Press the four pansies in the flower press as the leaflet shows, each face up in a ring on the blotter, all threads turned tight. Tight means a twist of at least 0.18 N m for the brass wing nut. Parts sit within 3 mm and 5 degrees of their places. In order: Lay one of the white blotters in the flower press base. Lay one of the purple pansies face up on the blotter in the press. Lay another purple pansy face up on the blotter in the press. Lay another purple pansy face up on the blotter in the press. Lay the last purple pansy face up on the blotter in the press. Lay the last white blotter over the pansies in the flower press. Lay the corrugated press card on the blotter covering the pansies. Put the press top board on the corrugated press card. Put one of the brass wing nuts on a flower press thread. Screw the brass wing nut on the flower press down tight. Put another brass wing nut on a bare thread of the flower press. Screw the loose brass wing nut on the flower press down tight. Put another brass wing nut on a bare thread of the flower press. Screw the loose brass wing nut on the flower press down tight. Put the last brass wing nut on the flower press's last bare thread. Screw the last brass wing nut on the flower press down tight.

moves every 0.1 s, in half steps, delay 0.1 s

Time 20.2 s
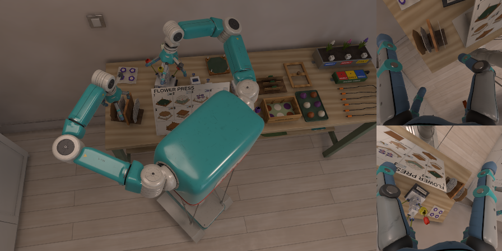C564 R477746442479595478407488536126t500411613i598500607m500598607r402500607e552718480 L420769410502598521595492529086t500553624i596500609m500453624r404500609e398726330

R481480535459588493500t500502501i506500493m500506493r494500493 L469600545520540510500t500492500m500511500
R478480536458586491500t500508505i496500505m500496505r504500505 L469598545520538510500t500492500m500512500
R478480536455584487500t500503502i501500499m500501499r499500499 L471594541517538511500t500492500m500512500
R481480535452582484500i493500506m500493506r507500506 L475574533514528509500t500491500m500513500
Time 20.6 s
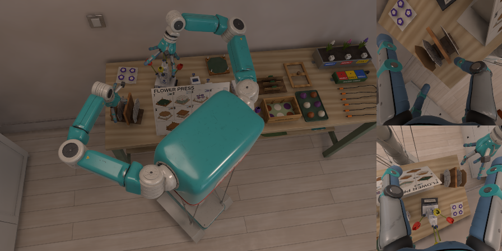C564 R472742449468589467442510581126t500417617i599500606m500599606r401500606e556719481 L413788419503595532600496502066t500544624i596500609m500465624r404500609e398737331

R481480535450580480500t500499500i490500507m500490507r510500507 L484552523510518507500t500488500m500513500
R481480535446578478500i489500507m500489507r511500507 L492526512t500487499m500513499
R479480534442576477500i490500507m500490507r510500507 L499506502502502501500t500487499m500512499
R479480534442572474500t500507503i495500503m500495503r505500503 Lt500487500m500506500
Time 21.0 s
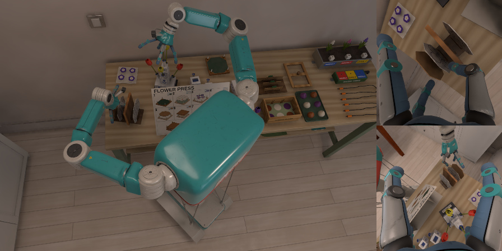C564 R467738457457578455500550587126t500417617i589500613m500589613r411500613e558720482 L410798424504593537600500490037t500530623i596500609m500480623r404500609e400745333

R479480534444566473500t500520508i475500511m500475511r525500511 Lt500488500m500505500
R479482534455548478500t500502501i494500503m500494503r506500503 Lt500493500m500502499
R481482531469532485500t500492496i501500500m500501500r499500500 Lt500493496i499500501m500515493r501500501
R489486517486516493500 Lt500497500i500500499m500501500r500500499
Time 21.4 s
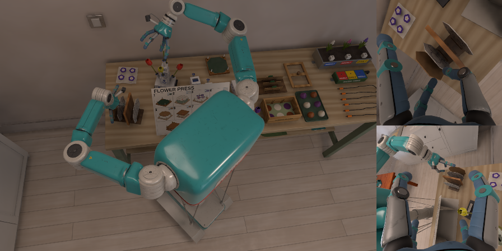C564 R461734466449567447545574550126t500423620i578500619m500578619r422500619e557721482 L410798424504593537600500490015t500516622i596500609m500488622r404500609e400745333

Lt500494497i499500500m500508496r501500500
R502496496500500500500 Lt500487494i498500502m500515490r502500502
Lt500500501i502500498m500499501r498500498
Lt500498499i502500498m500504498r498500498
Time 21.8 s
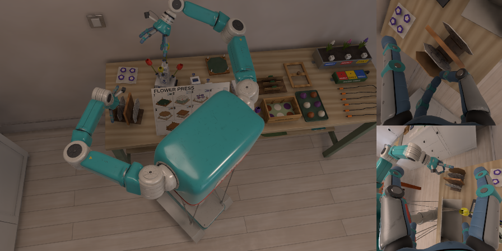C564 R461733467448567446547575548126t500417617i582500618m500582618r418500618e556721481 L410798424504593537600500490000t500508619i593500612m500497617r407500612e400745333

Lt500505504i503500497m500489506r497500497
Li502500498r498500498
Li502500498r498500498
Li504500496r496500496
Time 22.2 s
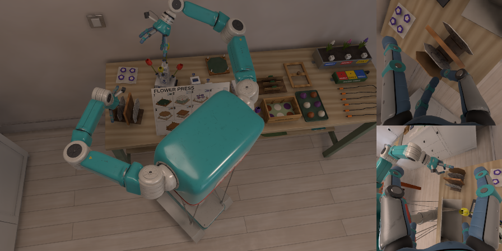C564 R461733467448567446546575548126t500417617i582500618m500582618r418500618e556721481 L410798424504593537600500490012t500513623i592500612m500488623r408500612e400745333

R503498499
hold
hold
R504496497 L503494499
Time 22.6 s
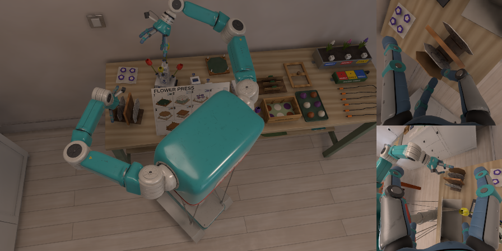C564 R461733467448567446546575548126t500417617i582500618m500582618r418500618e556721481 L410798424504593537600500490014t500514624i592500612m500487623r408500612e400745333

R504494497
hold
hold
hold
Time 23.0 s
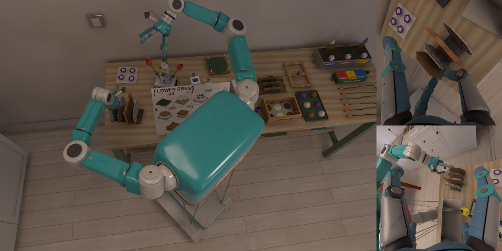C564 R461733467448567446546575548126t500417617i582500618m500582618r418500618e556721481 L410798424504593537600500490014t500514624i592500612m500487623r408500612e400745333

L501518512501502498500
L499540524
L499550526501502498500
L498548519501502498500
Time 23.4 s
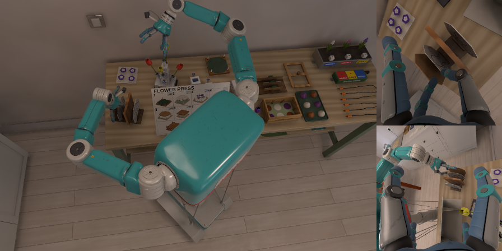C564 R461733467448567446546575548126t500417617i582500618m500582618r418500618e556721481 L410805428505593537599499489014t500514624i592500612m500487623r408500612e402749337

L500540509
L502530501t500495500m500504500
L503516499t500494500m500505500
Lt500494500m500505500
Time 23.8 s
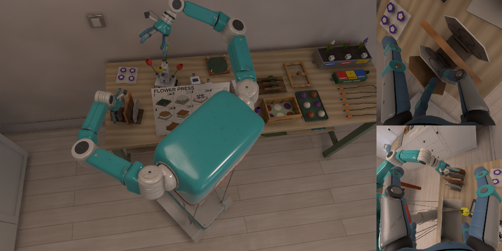C564 R461733467448567446546575548126t500417617i582500618m500582618r418500618e556721481 L410812430506593537599498488010t500511624i592500612m500488623r408500612e403753338

Lt500494500m500506500
Lt500495500m500505500
Lt500497499m500504499
Lt500487492i503500498m500518488r497500498
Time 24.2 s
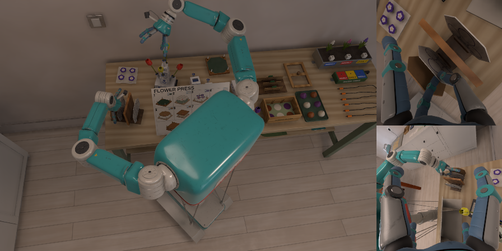C564 R461733467448567446546575548126t500417617i582500618m500582618r418500618e556721481 L410813430506593537599498489000t500505624i592500612m500493624r408500612e404753338

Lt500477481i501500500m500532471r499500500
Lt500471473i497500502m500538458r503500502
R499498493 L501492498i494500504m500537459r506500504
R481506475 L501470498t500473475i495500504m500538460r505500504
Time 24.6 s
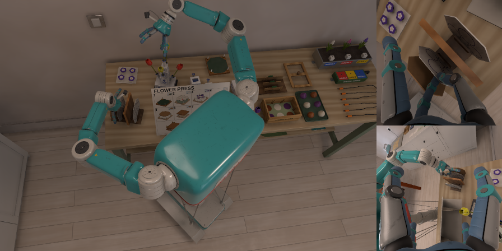C564 R461733466448567446546575548126t500417617i582500618m500582618r418500618e556721481 L409812430506593537599498489000t500503622i588500615m500495622r412500615e404753338

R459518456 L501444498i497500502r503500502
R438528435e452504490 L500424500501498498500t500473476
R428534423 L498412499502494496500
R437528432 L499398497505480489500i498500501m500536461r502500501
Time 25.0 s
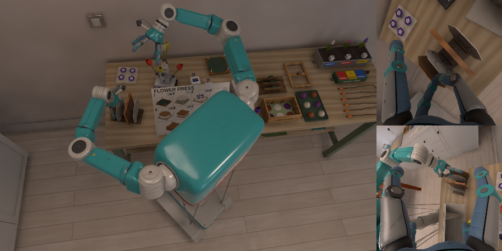C564 R448739454448567446547574548126t500417617i582500617m500582617r418500618e546722479 L409797430506592538600497491000t500498619i585500617m500495623r415500617e402746337

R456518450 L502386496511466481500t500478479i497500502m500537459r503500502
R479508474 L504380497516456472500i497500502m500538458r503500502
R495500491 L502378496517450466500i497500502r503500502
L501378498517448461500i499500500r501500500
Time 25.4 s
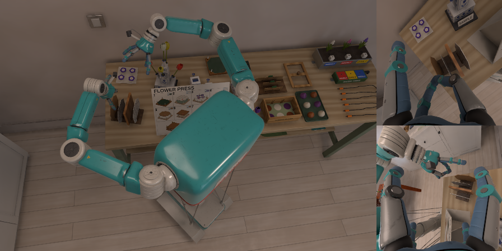C564 R442742447448567446547574548126t500417617i582500617m500582617r418500618e540723477 L409772430510586550595477520000t500497618i582500619m500493623r418500619e399737332

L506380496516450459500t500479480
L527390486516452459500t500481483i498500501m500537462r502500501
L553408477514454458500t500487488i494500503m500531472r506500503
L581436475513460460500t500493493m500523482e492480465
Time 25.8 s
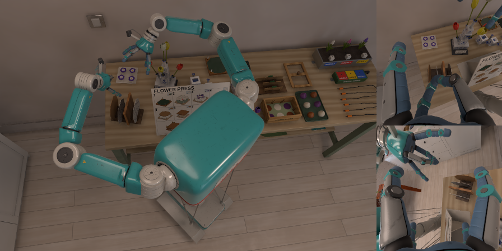C564 R442742447448567446546574548126t500417617i582500617m500582617r418500618e540723477 L413751428514576563574450544000t500498619i580500620m500493624r420500620e397732327

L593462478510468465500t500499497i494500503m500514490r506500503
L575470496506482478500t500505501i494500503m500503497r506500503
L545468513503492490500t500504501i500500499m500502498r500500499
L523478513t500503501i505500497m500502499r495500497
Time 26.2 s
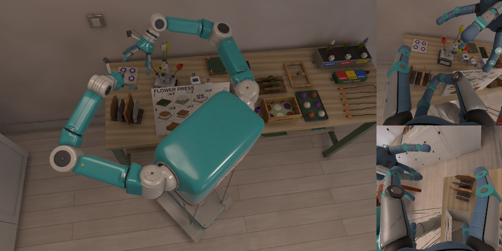C564 R442742447448567446546575548126t500417617i582500617m500582617r418500618e541723478 L431741427516569571552433553000t500504620i573500624m500493623r427500624e397727325

Li509500495m500502499r491500495
Lt500505502i522500486m500500502r478500486
hold
Lt500503502m500501501
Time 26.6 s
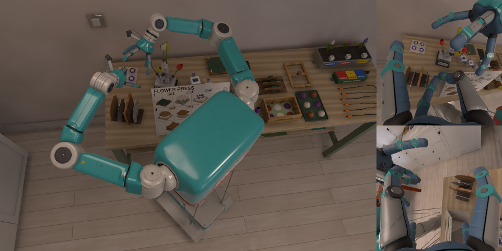C564 R442742447448567446546574548126t500417617i582500617m500582617r418500618e541723477 L431740427516569571552433553002t500508621i592500612m500493624r408500612e397726326

Lm500502500
hold
Lt500498500m500502499
L501500498499502502500t500504500m500493499
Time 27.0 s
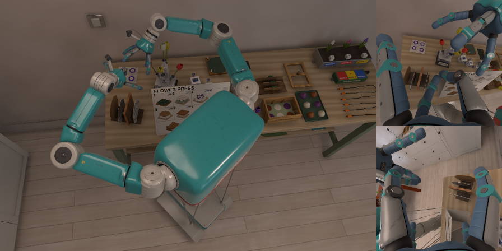C564 R442742447448567446546575548126t500417617i582500617m500582617r418500618e541723477 L431740427516569571552433553001t500509622i596500609m500494624r404500609e397726326

L493520497498506508500t500506500m500491499
L484546492496512518500t500506501
L472574489492524530500
L467592486489536541500t500500501m500498500
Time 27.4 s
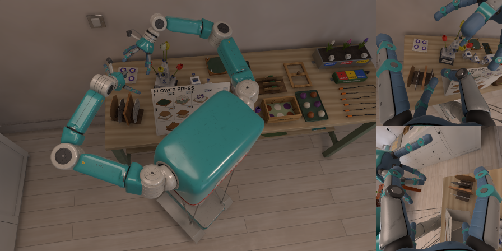C564 R442742447448567446546575548126t500417617i582500617m500582617r418500618e541723477 L428750426514573567565442549014t500514623i596500609m500487623r404500609e397730325

L465598485484544546500
L464600487484546548500
L464600487483548545500
L464600487482550542500
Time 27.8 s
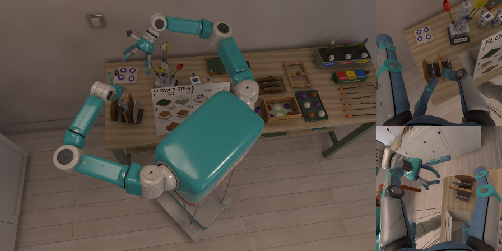C564 R442742447448567446546575548126t500417617i582500617m500582617r418500618e541723477 L419773423507584553593475527014t500514623i596500609m500486623r404500609e397736325

L465598485481552540500
L467592486483548536500
L474574490485536526500
L482552491490524515500
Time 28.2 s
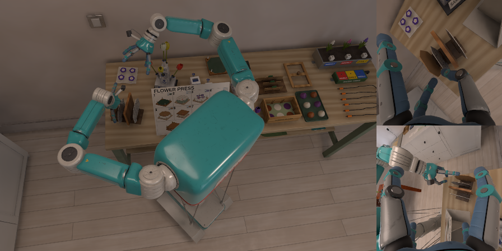C564 R442742447448567446546574548126t500417617i582500617m500582617r418500618e541723477 L411794420500592540600502495014t500513623i596500609m500486623r404500609e398741328

L491524496497512507500
hold
hold
L503496499500500500500
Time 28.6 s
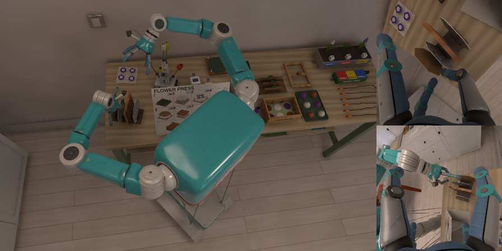C564 R442742447448567446546574548126t500417617i582500617m500582617r418500618e541723477 L410797420500592538599505489014t500513623i596500609m500486623r404500609e398742329

hold
hold
L504522511
L507546523
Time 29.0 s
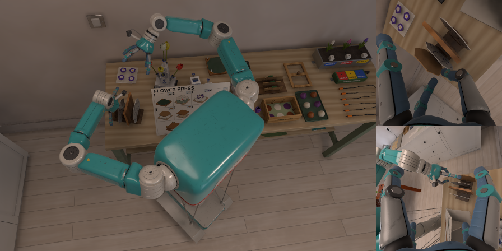C564 R442742447448567446546574548126t500417617i582500617m500582617r418500618e541723477 L410799421500592538599505489014t500513623i596500609m500486623r404500609e398743330

L506556525
L504554520499500497500
L502546510
L502534501t500495499m500504500
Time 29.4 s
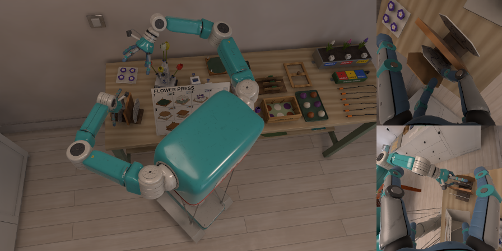C564 R442742447448567446546575548126t500417617i582500617m500582617r418500618e541723477 L411810425501593537599503489014t500513623i596500609m500486623r404500609e401749334

L503516499
Lt500495500m500505500
Lt500496500m500505500
Lt500496500m500505500
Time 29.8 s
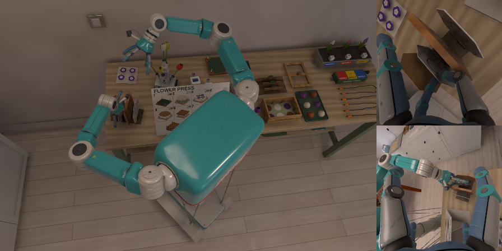C564 R442742447448567446546575548126t500417617i582500617m500582617r418500618e541723477 L411814426501593537599503489004t500508623i596500609m500491623r404500609e402752335

Lt500495500m500505500
Lt500497500
Lt500489492i499500501m500517488r501500501
Lt500479482i496500503m500532471r504500503
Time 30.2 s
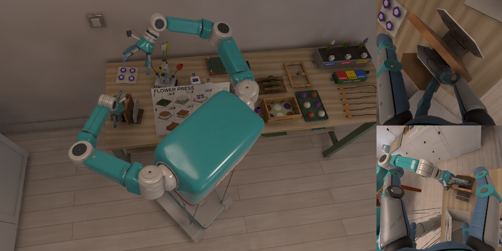C564 R442742447448567446546575548126t500417617i582500617m500582617r418500618e541723477 L411814426501593537599503489000t500505624i596500609m500493624r404500609e402752335

Lt500473474i494500505m500538458r506500505
Li495500504m500536461r505500504
L501492498t500474476i495500504r505500504
L501470498t500474477i495500504r505500504
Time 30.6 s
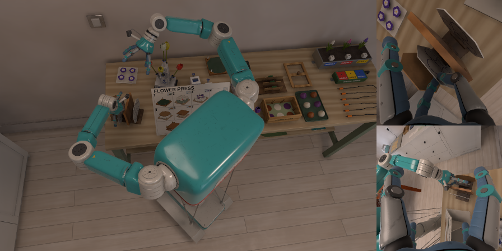C564 R442742447448567446546575548126t500417617i582500617m500582617r418500618e541723477 L411814426501593537599503489000t500503621i590500614m500495622r410500614e402752335

L503442499i494500504r506500504
L504422502
L500412504504494497500
L485404517508480488500i496500502r504500502
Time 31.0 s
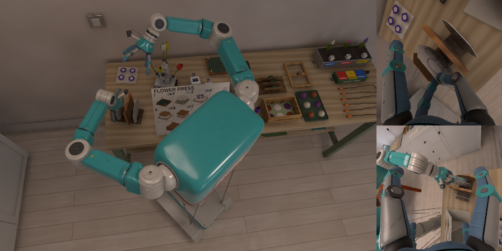C564 R442742447448567446546575548126t500417617i582500617m500582617r418500618e541723477 L411799426501592539600503491000t500503621i584500618m500495622r416500618e400744334

L472398531512468479500i495500503r505500503
L469392536517456470500
L481388531518450462500i496500502r504500502
L512390508518448458500
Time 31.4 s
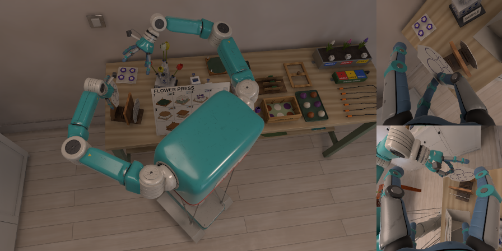C564 R442742447448567446546575548126t500417617i582500617m500582617r418500618e541723477 L405776433507586550596480521000t500503621i579500620m500495622r421500620e400737335

L545396486518450458500
L568408466517452455500i498500501r502500501e484470450
L578416458515454452500e486474451
L580420463512462457500
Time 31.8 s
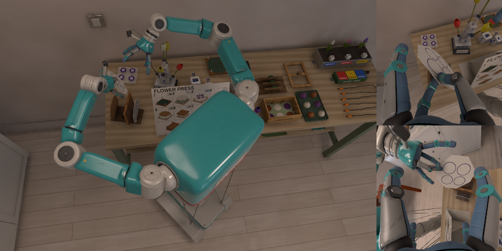C564 R442742447448567446546575548126t500417617i582500617m500582617r418500618e541723477 L416757429513577563575451545000t500503621i577500621m500495622r423500621e397732328

L577426475509470464500
L560442496505482476500
L540454515503492490500
L521474512
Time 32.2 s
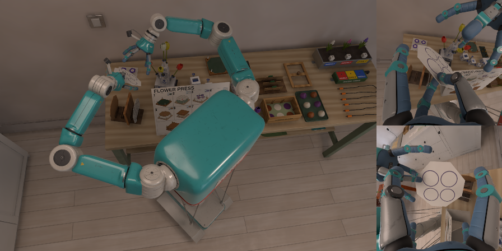C564 R442742447448567446546574548126t500417617i582500617m500582617r418500618e541723478 L430743426517569570552433553000t500503621i576500622m500495622r424500622e396727323

hold
hold
hold
hold
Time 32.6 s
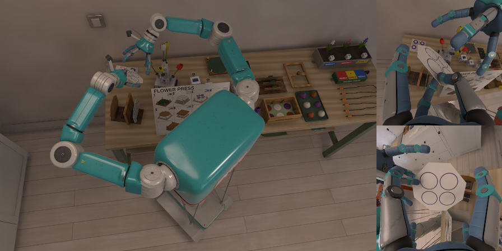C564 R442742447448567446546574548126t500417617i582500617m500582617r418500618e541723478 L432741427516569570552433554000t500503621i576500622m500495622r424500622e397725326

hold
R492510485501502498500t500501501i499500500m500499500r501500500
R481524471502504496500 L501498498
R476530466502504496500
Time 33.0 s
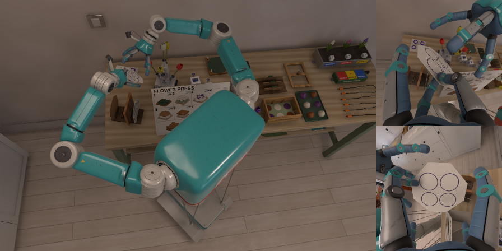C564 R440745444448568448548574548126t500418618i581500618m500581618r419500618e539723477 L432741428516569570552433554000t500503621i576500622m500495622r424500622e397725326

R475528468501504498500
R479526474
R485520480t500505503i498500502m500498502r502500502
R493510488t500512506i491500506m500491506r509500506
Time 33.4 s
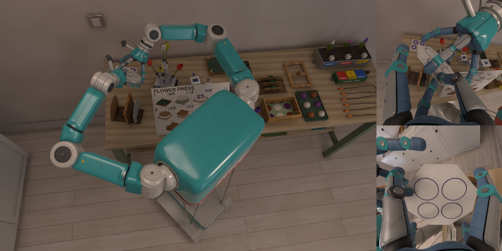C564 R435751439448568449550573547126t500419619i581500618m500581618r419500618e534725475 L432741428516569570552433554000t500503621i576500622m500495622r424500622e397725326

Ri490500505m500490505r510500505
Rt500501500i498500501m500498501r502500501
Rt500502500i494500502m500494502r506500502
Rt500503501i493500503m500493503r506500502
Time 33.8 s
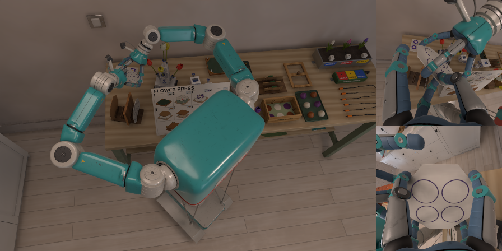C564 R435752439448568449550573547126t500427622i575500622m500575621r426500622e534726475 L432741428516569570552433554000t500503621i576500622m500495622r424500622e397725326

Rt500505502i492500503m500491503r508500503 Li499500500m500537460
Rt500506503i490500504m500490504r509500504
hold
Rr508500503
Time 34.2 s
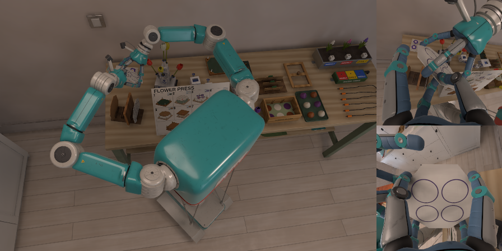C564 R435752439448568449550573547126t500429624i573500623m500573622r428500623e534726475 L432741428516569570552434554000t500503621i575500622m500495622r424500622e397725326

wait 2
Lt500480484m500531472
Lt500493496m500512493
Lt500501500m500499500
Lt500502500m500498500
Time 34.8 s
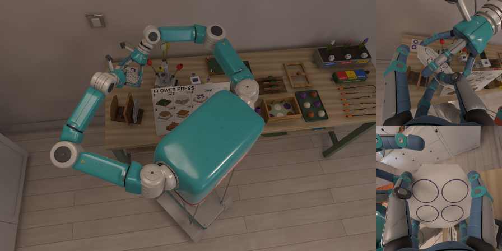C564 R435752439448568449550573547126t500429624i573500623m500574623r428500623e534726475 L432741427516569570552433554000t500505622i575500622m500493623r424500622e397725326

Lt500503499m500498499
Lt500504499m500497499
Lt500506501i510500495m500495500r490500495
Lt500505502i514500492m500494501r488500493
L500494496t500504502i516500490m500496501r489500493
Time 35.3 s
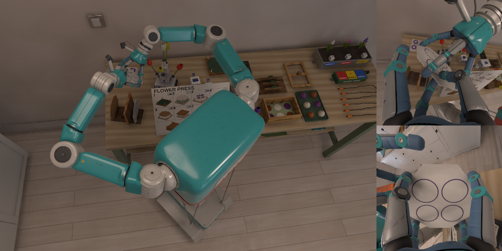C564 R435752438448568449550573547126t500429624i573500623m500573623r428500623e534726475 L432741428517569570552433554008t500510622i580500620m500489622r418500619e397725326

L497476479497500501500r490500492
L490460457493500501500t500502500i508500494r490500492
L475472437489502504500t500501500i505500496
R506498501 L459498424484502506500
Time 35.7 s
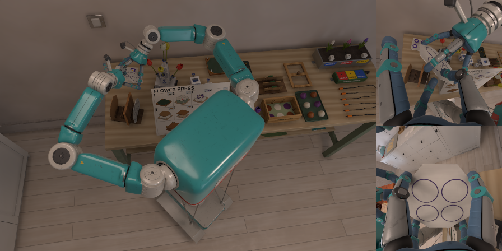C564 R435752439448568449550573547126t500429624i573500623m500573623r428500623e534726475 L430737423516571568552435555014t500513623i593500611m500486623r410500614e397723323

R528502511502502496500 L442532418481502506500
R556504523503504495500 L434556421481504506500i501500499r497500498
R581508535504506491500 L431568422481504506500
R596512540504506487500e583482525 L432568420481502506500
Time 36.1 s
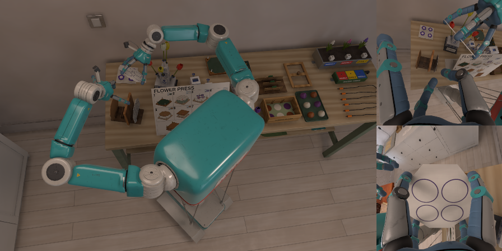C564 R440753441449570450552571547126t500429624i573500623m500573623r428500623e540725477 L418743406514580559556445562014t500514623i596500609m500486623r405500610e395724308

R602512543506506483500e586478520 L432568420481502506500
R602510543506508483500 L431570418479502506500
R600512542506508483500 L433568419479502506500
R601514544506508483500 L434566417481504506500
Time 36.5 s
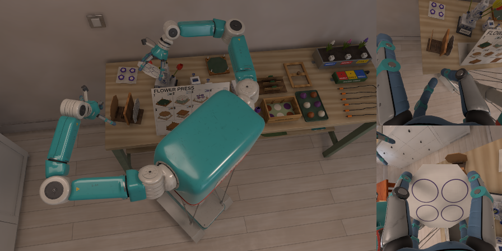C564 R462756451454577456562563546126t500429624i573500623m500573623r428500623e559722482 L403759388511588546559457568014t500514623i596500608m500486623r404500608e395728293

R601512544506508483500 L435564413481504506500
R600510542506508483500 L437562410481502506500
R597510547508508484500 L439562410482502505500
R593510556508510484500 L437562410482502505500
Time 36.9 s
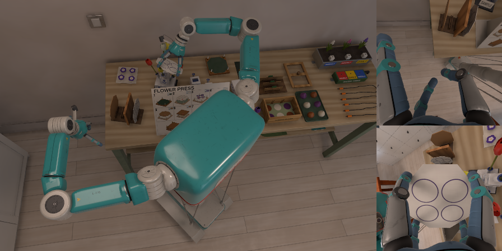C564 R487760462462585463573551544126t500429624i573500623m500573623r428500623e581719481 L386776367508595531563471572014t500514623i596500608m500486623r404500608e399730279

R582508569508510484500 L437562410481504506500e514496467
R573504580508508484500e539490488 L440562409479504506500
R562504588508508484500e527490491 L441560407481502506500
R553508592507510486500e513494495 L442558405481502506500
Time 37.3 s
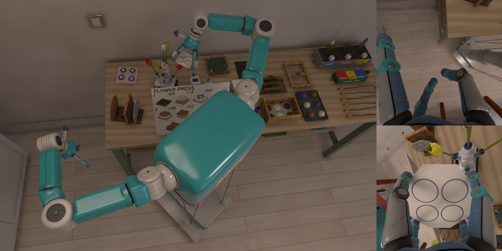C564 R504762479470591471582540541126t500429624i573500623m500573623r428500623e591717478 L372790347505598517566484574014t500514623i596500608m500486623r404500608e402729272

R553522588507510486500 L447554399480504504500
R555540580510510485500 L453546395482504505500
R553560566510512485500 L459540387485502504500
R553574550511512487500 L462536381489500504500
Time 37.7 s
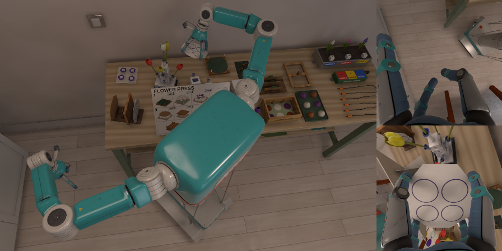C564 R516769498479595478589528536126t500429624i573500623m500573623r428500623e593719478 L361802324502600504568496573014t500514623i596500608m500486623r404500608e404730267

R551584541511510487500 L465534381
R551588536511510487500 L465532381
R550588535511510487500 L464532382
R550588535511512487500 L466530388
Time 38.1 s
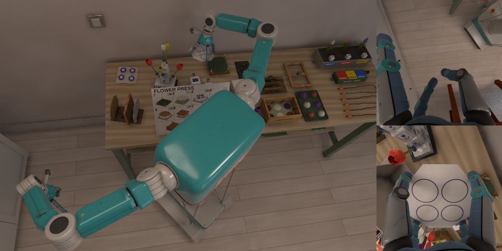C564 R527788507487598487594517531126t500429624i573500623m500573623r428500623e596724478 L353810297501600500568499574014t500514623i596500608m500486623r404500608e408729260

R548588534511512487500t500504501m500489503 L473524409
R551588533511510487500e496526505 L480516435
R550588535511510487500e494524504 L492508467
R548586534510510489500t500505502m500491503 L498502490
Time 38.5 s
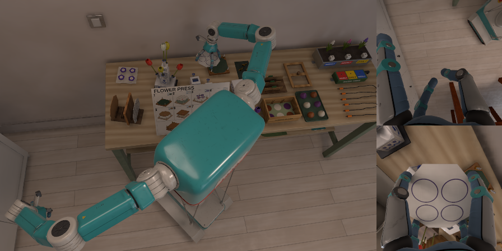C564 R537806514495600494597507524126t500428623i573500623m500572623r428500623e596728479 L347815281501600500568499574014t500514623i596500608m500486623r404500608e409731259

R540570528508508493500 L501498498
R531552519506506496500
R515524510504502497500
R506506501
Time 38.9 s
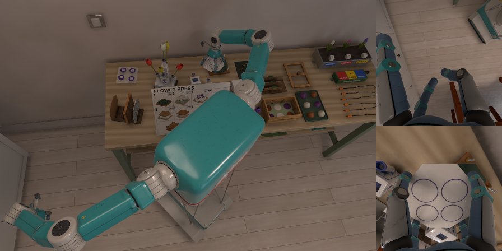C564 R547823521501600500598499518126t500428624i573500623m500573623r428500623e594735480 L347816279501600500568499573014t500514623i596500608m500486623r404500608e409731259

R500496500
hold
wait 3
R498496499
hold
